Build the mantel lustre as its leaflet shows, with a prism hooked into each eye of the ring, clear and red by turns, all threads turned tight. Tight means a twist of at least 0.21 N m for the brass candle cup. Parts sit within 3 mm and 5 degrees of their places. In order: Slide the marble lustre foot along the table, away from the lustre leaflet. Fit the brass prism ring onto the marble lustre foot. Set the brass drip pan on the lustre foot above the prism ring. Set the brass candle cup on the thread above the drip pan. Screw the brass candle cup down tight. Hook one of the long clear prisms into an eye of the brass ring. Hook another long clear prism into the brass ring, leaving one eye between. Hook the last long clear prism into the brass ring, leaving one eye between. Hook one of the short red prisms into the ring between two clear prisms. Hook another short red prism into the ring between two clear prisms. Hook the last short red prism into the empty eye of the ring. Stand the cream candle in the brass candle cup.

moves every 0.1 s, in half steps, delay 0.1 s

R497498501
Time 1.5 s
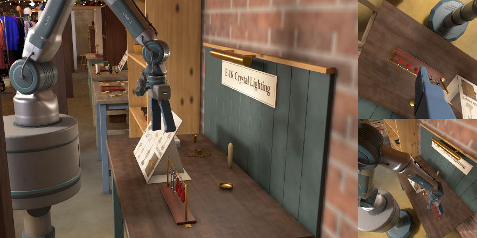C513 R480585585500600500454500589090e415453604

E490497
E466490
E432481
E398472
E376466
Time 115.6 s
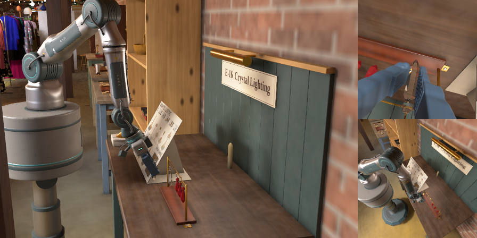C513 R475637623545589504481506598014e427487633

R429450602477446528500
R437456595479442526500
R441460588480440524500
R445464581481438521500
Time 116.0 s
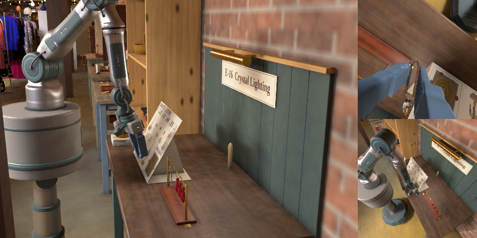C513 R461627643527596501447514584014e424473650

R448464576480438520500
R450468575482438519500
R455470574482438519500
R459474571482438517500
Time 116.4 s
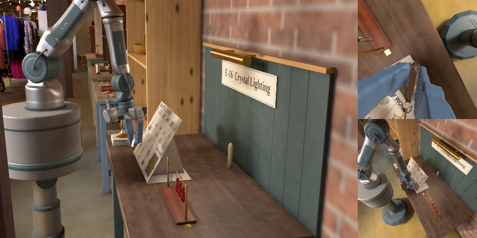C513 R451620658513599497415513551014e419464666

R462474570484438518500
R467474572485438518500
R470474574485436515500
R477474578483438516500
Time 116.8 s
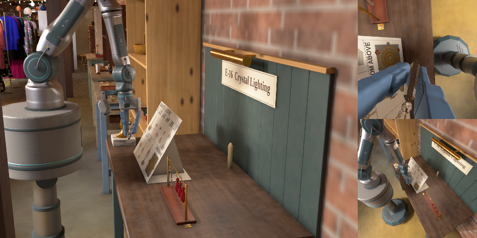C513 R444614673505599488401506508014e414459680

R481474581483438517500
R485474589485438518500
R489474592487438519500
R496474600485440520500
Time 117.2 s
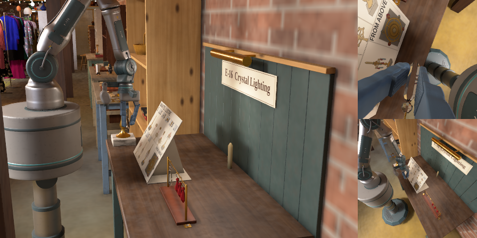C513 R440608692501597475409490459014e408457699

R501476606486440522500
R508478615488442523500
R515478623490444526500
R523482628492446528500
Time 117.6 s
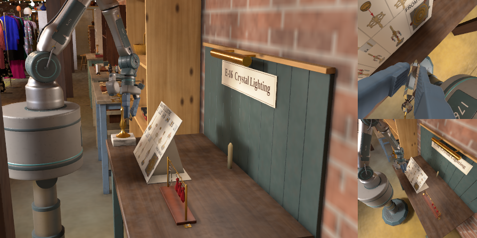C513 R441604711499594466433474431014e405459711

R529484628496452529500
R535488629501458531500
R540492629505462533500
R540496628507462533500
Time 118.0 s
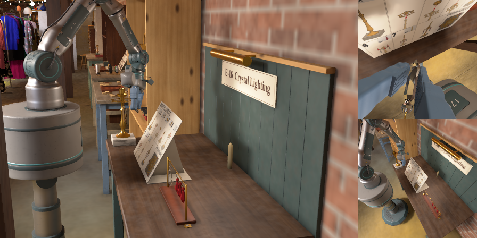C513 R446601738492591460467460414014e407467725

R537498629511464532500
R532502632515464534500
R527508632518464532500
R518518631522464533500
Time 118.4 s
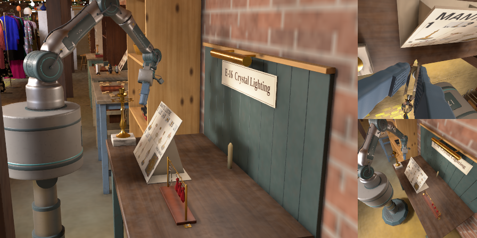C513 R453600765481590461502461408014e414481738

R508526630524464530500
R491538626521462530500
R472550615521460530500
R453562591517464529500
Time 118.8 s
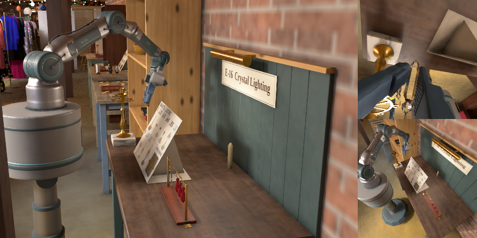C513 R454605792470589467534477409014e418502751

R443562566513470528500
R450550540509478522500
R465534521505484515500
R484516506
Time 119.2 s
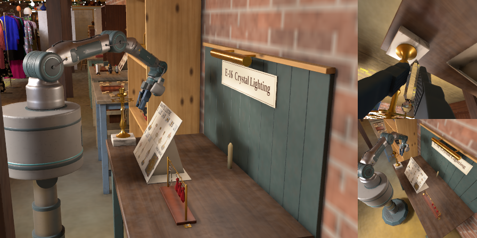C513 R443618809460585466558495419014e416525761

R494506498
hold
hold
hold
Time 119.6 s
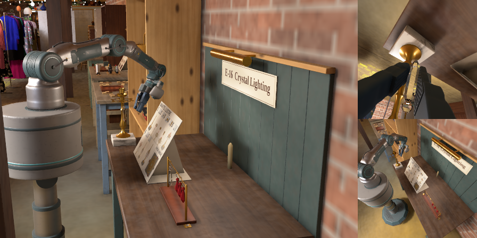C513 R442620809459585465560496420014e416526761

hold
R499496494
R500496493
R500496493
hold
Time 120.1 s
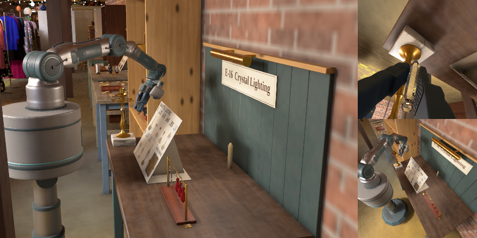C513 R442620809459585466560496420014e416526761

hold
R484496498502500501500
R473496500
R463494503503500500500
R463494503503500500500
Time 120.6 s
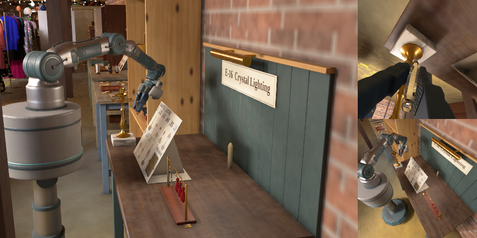C513 R440620809459585466560497420014e415524761

R469494495
R481496486
R488498486
R494500491
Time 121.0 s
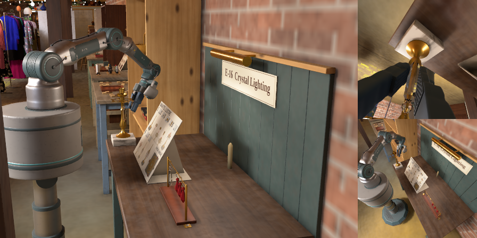C513 R434619809459585467560498420014e413518762

R496504495
R498506496
R498506496
R500504497
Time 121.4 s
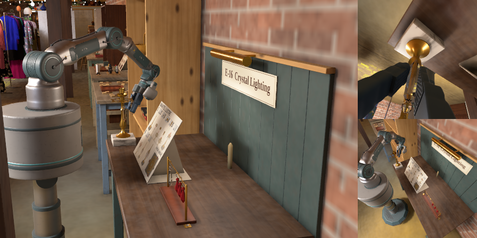C513 R433621808459585467560498420014e413518762

R500502497
hold
hold
R498498496500500500511
hold
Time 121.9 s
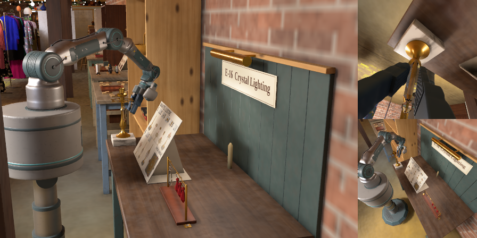C513 R433622808459585467560498420014e413519762

hold
hold
R501496496
R502496494
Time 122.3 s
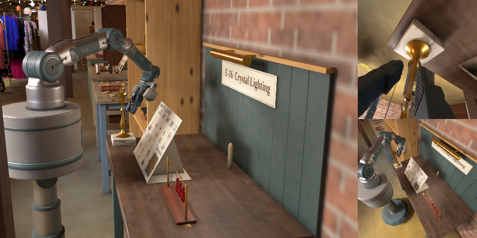C513 R433622808459585467560498420026e413519762

R501496491
hold
hold
hold
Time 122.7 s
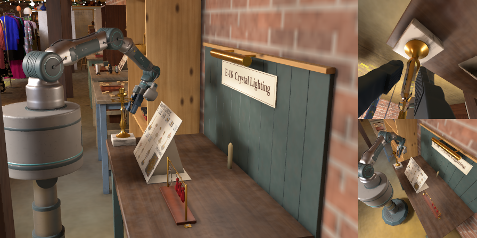C513 R433622808459585467560498420026e413518762

R521494513505500494500
R543488526509500487500
R567474527513502479500
R575460510510506473500
